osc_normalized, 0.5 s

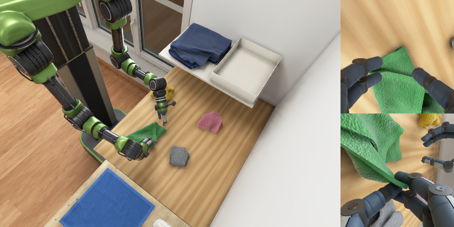R 517 -29 111, -13 81 -58, -12 57 81, 0, tips 0 -2 144, 12 5 147, -12 -3 145. L 470 130 95, 19 -12 -97, 81 -54 23, 39, tips 0 29 146, 12 -27 147, -12 -28 146. Base. Camera 870 -376 1241, -30 43 -85, 77 64 5

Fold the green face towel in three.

[0.041, -0.045, 0.448, 0.131, -0.101, -0.415, 1.00, 0.000, 0.000, 0.000, 0.000, 0.000, 0.000, 0.000, 0.000, 0.000, -0.034, 0.058, 0.091, -0.108, -0.143, -0.035, 0.38, 0.000, 0.000, 0.000, 0.000, 0.000, 0.000, 0.000, 0.000, 0.000, 0.000, 0.000, 0.000]
